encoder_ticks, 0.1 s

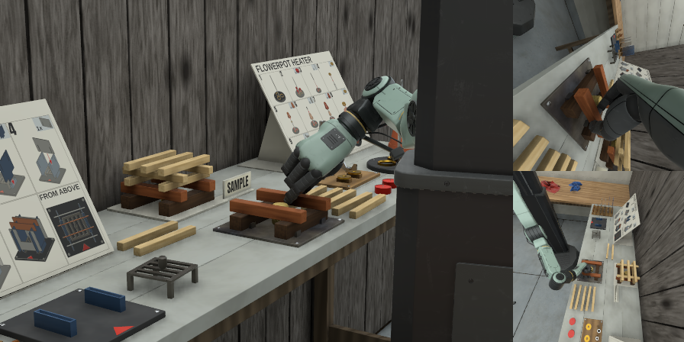R joints -24 41 52 52 -100 -147, 581 419 55, 18 61 -77, -96 28 0, 7, tips 19 37 148, 21 71 150, 8 54 76, -13 52 67. Torso joints 670. Base. Camera -994 29 488, 93 28 -23, 29 -96 0
1775,2513,2645,2639,916,371,7,19,37,148,21,71,150,8,54,76,-13,52,67,670,0,0,2048

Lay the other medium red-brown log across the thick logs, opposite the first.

1775,2513,2644,2638,916,370,0,20,46,146,22,62,148,8,54,77,-13,52,67,670,0,0,2048
